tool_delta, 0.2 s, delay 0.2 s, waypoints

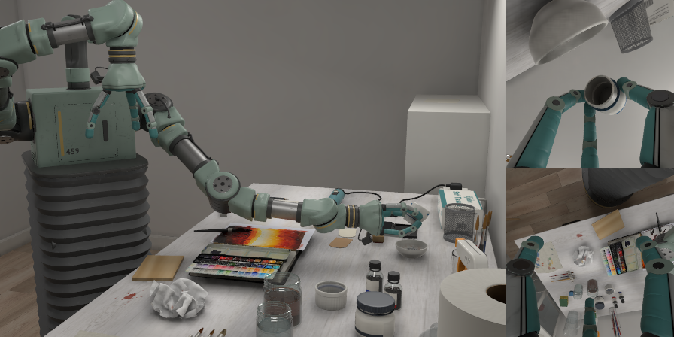R -288 179 1263, 0 100 0, 89 0 45, 142, tips 0 -82 147, 71 41 147, -71 41 147. L 420 445 1410, 100 4 -5, 5 3 100, 34, tips 0 53 147, 9 -4 147, -10 -6 147. Camera 552, 0 21 98, 100 1 0

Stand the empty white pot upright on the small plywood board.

R501500500500500500500 L474495419535535454485t500489499i500502500m501510497
